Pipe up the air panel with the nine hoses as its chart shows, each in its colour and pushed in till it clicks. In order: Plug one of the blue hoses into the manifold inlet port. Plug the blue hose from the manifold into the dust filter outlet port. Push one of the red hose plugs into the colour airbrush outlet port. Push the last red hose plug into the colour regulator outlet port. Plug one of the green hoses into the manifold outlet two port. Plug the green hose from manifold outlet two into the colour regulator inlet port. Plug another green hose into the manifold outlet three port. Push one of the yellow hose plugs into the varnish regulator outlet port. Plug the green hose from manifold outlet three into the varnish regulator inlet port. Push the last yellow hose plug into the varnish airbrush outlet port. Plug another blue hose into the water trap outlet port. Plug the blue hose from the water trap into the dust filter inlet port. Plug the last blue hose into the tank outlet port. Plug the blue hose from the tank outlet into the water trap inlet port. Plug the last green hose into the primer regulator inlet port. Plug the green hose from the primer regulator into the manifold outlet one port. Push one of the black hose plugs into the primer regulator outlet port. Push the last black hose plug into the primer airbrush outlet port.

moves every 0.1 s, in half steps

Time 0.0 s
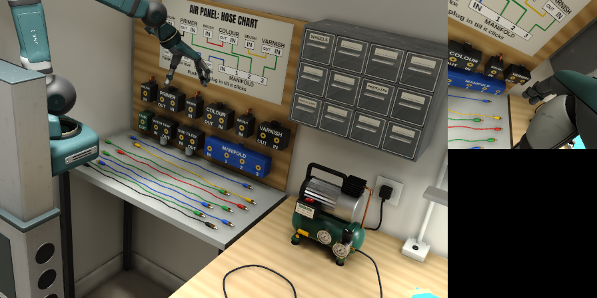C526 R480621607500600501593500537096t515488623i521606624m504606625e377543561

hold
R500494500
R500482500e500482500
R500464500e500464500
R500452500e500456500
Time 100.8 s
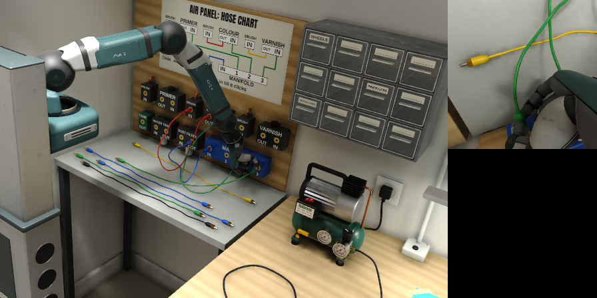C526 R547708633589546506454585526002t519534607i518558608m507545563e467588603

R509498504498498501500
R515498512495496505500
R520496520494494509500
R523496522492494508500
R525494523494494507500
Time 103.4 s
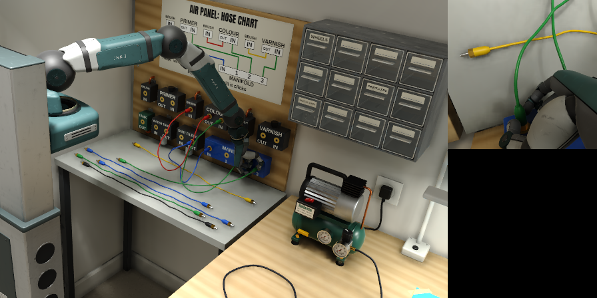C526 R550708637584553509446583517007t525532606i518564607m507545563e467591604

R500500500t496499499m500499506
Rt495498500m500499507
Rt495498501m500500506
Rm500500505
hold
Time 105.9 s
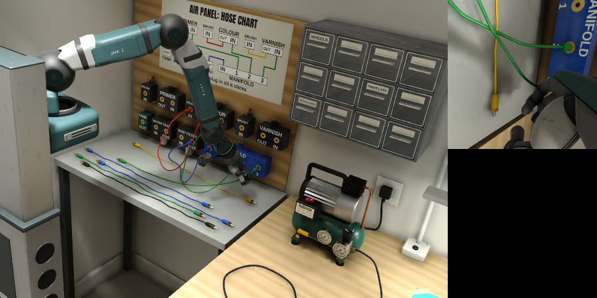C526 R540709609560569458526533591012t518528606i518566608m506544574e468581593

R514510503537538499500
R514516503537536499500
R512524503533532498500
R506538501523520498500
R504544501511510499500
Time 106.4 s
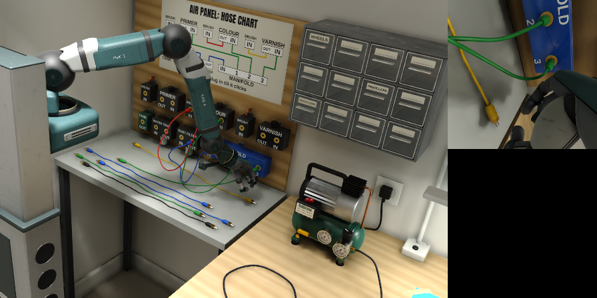C526 R543715610547581466557502582012t518528606i518566608m506544574e471589592

R500530502504504499500
hold
hold
hold
hold
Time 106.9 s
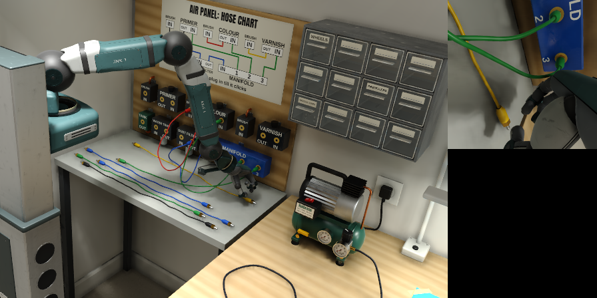C526 R543719610547582467558500581012t518528606i518566608m506544574e472592592

hold
R503520505498498500500
R506540510499496498500
R504542509
R503532505
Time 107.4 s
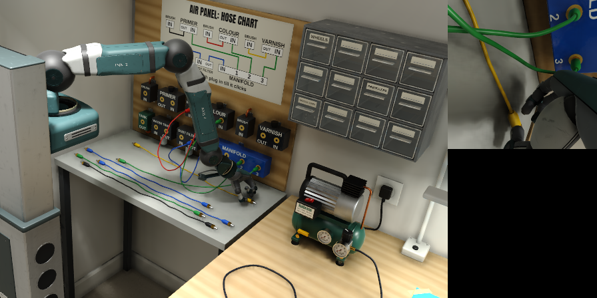C526 R543726611548581467557500582012t518528606i518566608m506544574e473599593

R500516502
hold
hold
Rt500505500i501495500
hold
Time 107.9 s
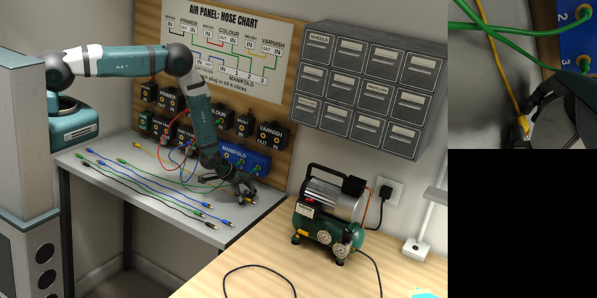C526 R543727612548581467556500583009t518530606i518564608m506544574e473601593

hold
Ri500495500
Ri500495500
Rt500502500i500495500
Rt500500499i500498499
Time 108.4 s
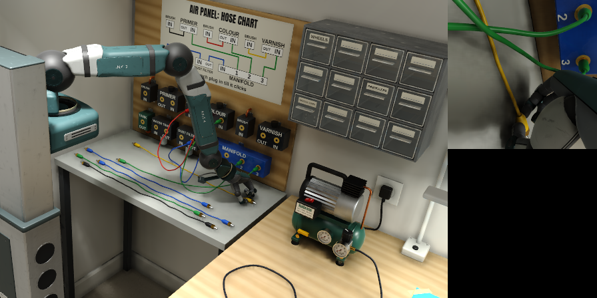C526 R543727612548581467556500583003t518533606i518559608m506544574e473601593

Rt500504498i501495498m500500498
Rt500507497i501493496m501500497
Rt500506498m501500497
Rt501507497m500500497
Ri502493497m500500497
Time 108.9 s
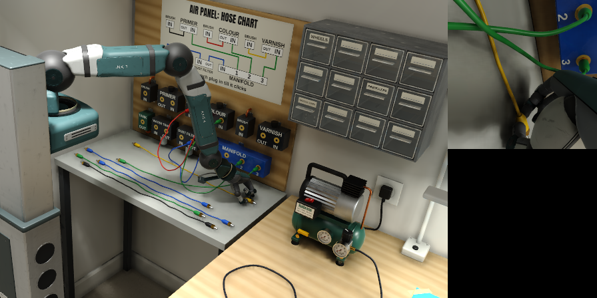C526 R543728612548581467556500583002t518534606i518558608m506544570e473601593

Rt500506497i501493497m500500497
Rt500507497m500500497
Ri501492496m500500497
R500496498m500500497
R500468498498498500500t501507497m500500497
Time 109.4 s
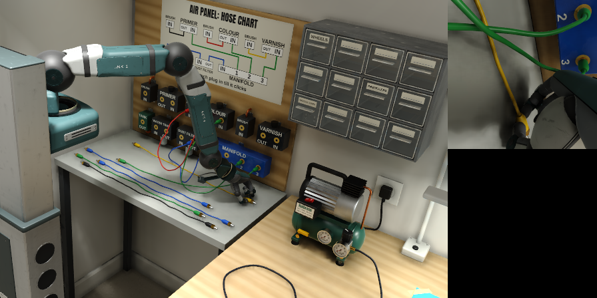C526 R543727612548581467557500583002t518534606i518558608m507544565e473600593

R497434495494494499500t500505498i501494498m500501498
R486420488482486499500t500504498i501495498m500501498
R478426482469474498500m500501500
R478438482463468499500
R481450487461464498500t501505498i501494497
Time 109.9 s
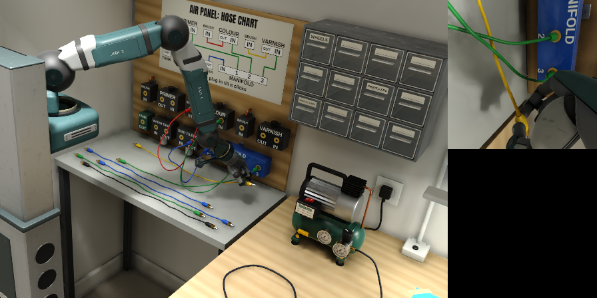C526 R539707608558571460538520590003t518534606i518558608m507545563e469582592

R484456492459460498500t501506497i501493496
R488458497461460498500t500505498i501494497m500500499
R492456500463460499500i501495497
R491456502463458499500t500504498i501495498
R491458504464458497500i501496498
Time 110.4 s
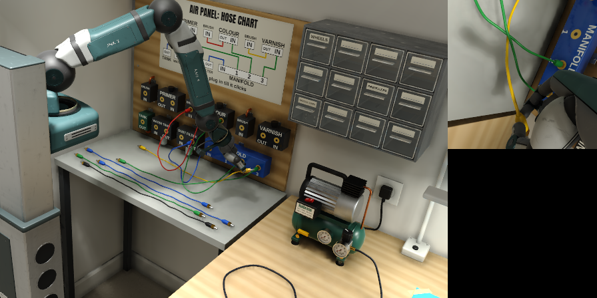C526 R536696608573557462507549587003t518534606i518558608m507545563e463570592

R493458504464458497500m500500501
R496456507465456499500m500500502
R498456510465456499500
R501458513468456498500i501495498
R505458520469456498500
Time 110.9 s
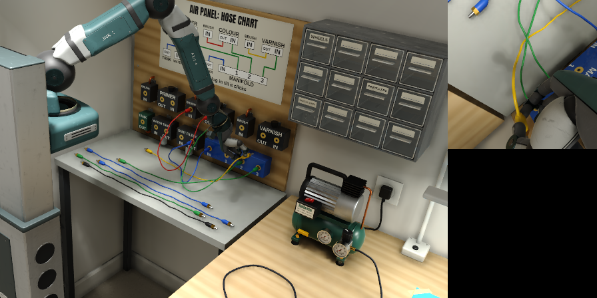C526 R536683612588544482474577559003t518534606i519558609m507545565e457560592

R516458533469454498500m500499501
R524460543471456499500
R529470549480464499500
R533482550486474498500t500505498i500495497m500500499
R531494547492484500500t500504498
